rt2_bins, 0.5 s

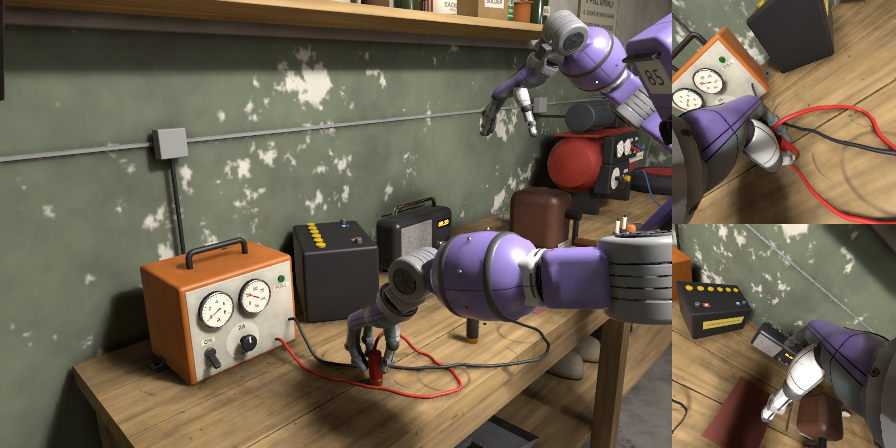R 507 50 397, 0 0 -100, 100 0 0, 96, tips 15 -12 123, 21 106 124, 4 106 125, -13 107 122. L 468 527 40, 0 0 -100, -100 0 0, 15, tips 16 -31 124, 21 -60 125, 4 -62 125, -12 -55 122. Camera -70 1081 497, 73 -64 -26, -67 -74 -4

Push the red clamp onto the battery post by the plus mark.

0 128 128 128 128 128 128 0 128 128 128 128 128 128 128 128 128 128 128 128 129 127 131 128 128 128 253 128 128 128 128 129 128 128 128 128 128 128 128
